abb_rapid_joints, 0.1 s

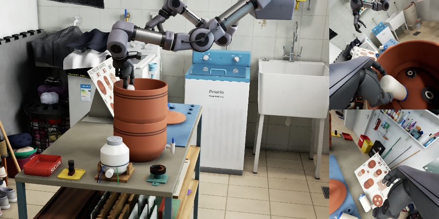R joints 18 26 112 37 -90 -6, 530 -350 385, -1 0 -100, 94 34 -1, 67, tips 15 6 124, 24 87 126, 5 87 125, -11 40 66, -27 38 59. L joints 46 13 55 47 -107 -94, 584 293 293, 1 0 -100, 10 100 0, 27, tips 15 -17 124, 23 -74 126, 5 -45 63, -12 -43 56, -28 -40 51. Torso joints 743. Base. Camera 344 2094 754, 5 -96 -29, -100 -5 2
T_ROB_R: MoveAbsJ [17.6,26.5,111.8,36.6,-90.2,-6.4], vmax, fine, tool0;
T_ROB_R: g_MoveTo 66.6;
T_ROB_R: Set_thumb [15.2,5.8,124.3];
T_ROB_R: Set_index [24.2,87.3,125.5];
T_ROB_R: Set_middle [5.0,87.3,125.4];
T_ROB_R: Set_ring [-11.3,40.3,65.8];
T_ROB_R: Set_little [-27.0,37.5,59.0];
T_ROB_L: MoveAbsJ [45.8,13.0,55.2,46.7,-106.7,-93.8], vmax, fine, tool0;
T_ROB_L: g_MoveTo 27.2;
T_ROB_L: Set_thumb [14.9,-17.2,124.4];
T_ROB_L: Set_index [22.9,-74.3,125.9];
T_ROB_L: Set_middle [5.0,-44.5,62.8];
T_ROB_L: Set_ring [-11.7,-42.6,55.8];
T_ROB_L: Set_little [-27.8,-40.2,51.0];
Set_torso [743.2];
Set_base [0.0,0.0,0.0];

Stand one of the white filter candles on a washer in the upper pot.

T_ROB_R: MoveAbsJ [17.5,26.5,111.8,36.6,-90.2,-6.4], vmax, fine, tool0;
T_ROB_R: g_MoveTo 66.4;
T_ROB_R: Set_thumb [15.4,5.8,124.3];
T_ROB_R: Set_index [24.1,87.6,125.5];
T_ROB_R: Set_ring [-11.6,40.8,65.4];
T_ROB_R: Set_little [-27.3,37.5,59.1];
T_ROB_L: MoveAbsJ [43.5,13.9,60.4,48.7,-105.4,-86.4], vmax, fine, tool0;
T_ROB_L: g_MoveTo 27.8;
T_ROB_L: Set_thumb [15.0,-16.6,124.3];
T_ROB_L: Set_index [22.9,-74.8,125.7];
T_ROB_L: Set_middle [5.0,-44.6,62.7];
T_ROB_L: Set_ring [-11.6,-42.6,55.7];
T_ROB_L: Set_little [-27.6,-40.4,51.0];
